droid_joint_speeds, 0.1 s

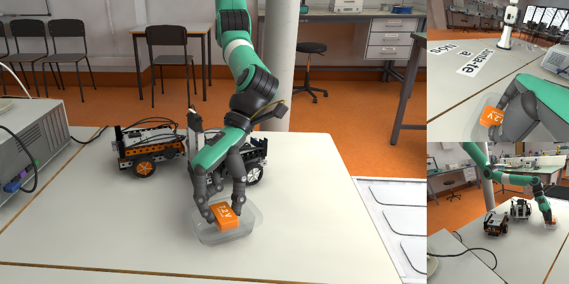R joints -101 33 53 -34 -61 90, 28 760 53, -16 30 -94, 89 46 -1, 20, tips 22 29 153, 23 83 155, 9 56 78. Camera -17 1306 479, 10 -89 -45, -99 -10 -2

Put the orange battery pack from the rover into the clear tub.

[0.00, 0.05, -0.26, -0.07, 0.18, 0.14, 0.96, 0.000, 0.000, 0.000, 0.000, 0.000, 0.000, 0.000, 0.000, 0.000]
